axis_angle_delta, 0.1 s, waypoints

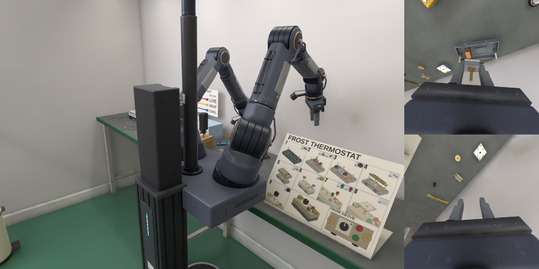R 588 -136 282, 34 4 -94, 61 75 25, 38. L 579 190 112, 31 -25 -92, 61 79 -1, 35. Base. Camera -571 -732 612, 60 74 -31, 77 -63 0

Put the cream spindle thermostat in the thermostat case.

right position: 0.0 0.0 0.0; rotation: -0.59 0.09 0.80 0.4
left position: 2.6 1.6 -1.0; rotation: 0.00 0.00 1.00 8.1; gripper: 2.9
base: 0.0 0.0 0.0
